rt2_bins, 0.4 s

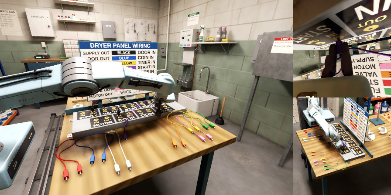R 792 34 57, 19 62 -76, -96 29 1, 11. Base. Camera 445 -574 358, 40 85 -35, 91 -42 1

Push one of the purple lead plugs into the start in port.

0 128 128 112 128 128 128 255 128 128 128
